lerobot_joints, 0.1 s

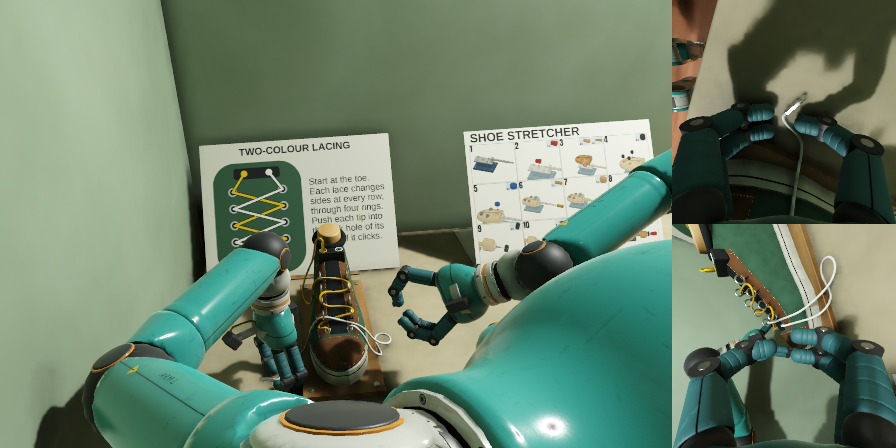R joints 77 71 -90 138 1 -47 -88, 450 -87 118, 69 52 -50, -43 -26 -86, 13, tips 0 -16 129, 12 14 131, -12 14 131. L joints 74 31 -58 73 67 -90 -123, 535 90 0, 0 0 -100, 100 8 0, 19, tips 0 19 130, 12 -17 131, -12 -17 131. Torso joints 471. Base. Camera -125 320 613, 79 -42 -44, -49 -87 -5
{"right_j1.pos": 77.0, "right_j2.pos": 70.9, "right_j3.pos": -89.7, "right_j4.pos": 137.7, "right_j5.pos": 1.1, "right_j6.pos": -47.1, "right_j7.pos": -88.3, "right_grip.pos": 10, "right_thumb_x.pos": 0.0, "right_thumb_y.pos": -15.6, "right_thumb_z.pos": 129.5, "right_index_x.pos": 11.5, "right_index_y.pos": 14.5, "right_index_z.pos": 130.8, "right_middle_x.pos": -11.5, "right_middle_y.pos": 14.1, "right_middle_z.pos": 130.8, "left_j1.pos": 74.0, "left_j2.pos": 30.9, "left_j3.pos": -58.4, "left_j4.pos": 73.4, "left_j5.pos": 67.4, "left_j6.pos": -90.2, "left_j7.pos": -122.8, "left_grip.pos": 15, "left_thumb_x.pos": 0.0, "left_thumb_y.pos": 19.1, "left_thumb_z.pos": 130.1, "left_index_x.pos": 11.5, "left_index_y.pos": -17.4, "left_index_z.pos": 131.2, "left_middle_x.pos": -11.5, "left_middle_y.pos": -16.7, "left_middle_z.pos": 131.2, "t1.pos": 471.4, "forward.pos": 0.0, "left.pos": 0.0, "turn_left.pos": 0.0}

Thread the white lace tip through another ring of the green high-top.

{"right_j1.pos": 77.1, "right_j2.pos": 70.9, "right_j3.pos": -89.7, "right_j4.pos": 137.7, "right_j5.pos": 1.1, "right_j6.pos": -47.1, "right_j7.pos": -88.3, "right_grip.pos": 10, "right_thumb_x.pos": 0.0, "right_thumb_y.pos": -15.2, "right_thumb_z.pos": 130.2, "right_index_x.pos": 11.5, "right_index_y.pos": 13.8, "right_index_z.pos": 130.2, "right_middle_x.pos": -11.5, "right_middle_y.pos": 13.9, "right_middle_z.pos": 130.3, "left_j1.pos": 73.9, "left_j2.pos": 30.9, "left_j3.pos": -58.5, "left_j4.pos": 73.4, "left_j5.pos": 67.3, "left_j6.pos": -90.1, "left_j7.pos": -122.7, "left_grip.pos": 10, "left_thumb_x.pos": 0.0, "left_thumb_y.pos": 13.1, "left_thumb_z.pos": 130.1, "left_index_x.pos": 11.5, "left_index_y.pos": -12.4, "left_index_z.pos": 131.2, "left_middle_x.pos": -11.5, "left_middle_y.pos": -11.7, "left_middle_z.pos": 131.2, "t1.pos": 471.2, "forward.pos": 0.1, "left.pos": 0.0, "turn_left.pos": 0.0}
